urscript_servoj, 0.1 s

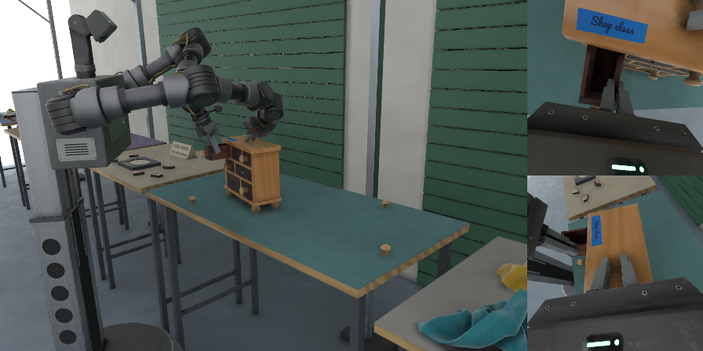R joints 101 -1 -120 54 -17 65 -111, 590 99 257, -37 68 -63, 87 49 0, 20. L joints 121 5 -116 127 -70 -1 50, 459 115 214, 34 14 -93, 41 -91 1, 5. Torso joints 785. Base. Camera 528 -1537 574, 6 96 -27, 100 -8 -3
servoj([1.7688, -0.0118, -2.0972, 0.9342, -0.3048, 1.1287, -1.9396]) # right
rq_move(210) # right
servoj([2.1189, 0.0933, -2.0295, 2.2089, -1.2263, -0.0247, 0.8788]) # left
rq_move(243) # left
set_torso([0.785])
set_base([0.000, 0.000, 0.0000])

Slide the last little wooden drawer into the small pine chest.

servoj([1.7612, -0.0220, -2.1098, 0.9235, -0.3077, 1.1251, -1.9422]) # right
servoj([2.1140, 0.1019, -2.0362, 2.1900, -1.2262, -0.0294, 0.8496]) # left
rq_move(255) # left
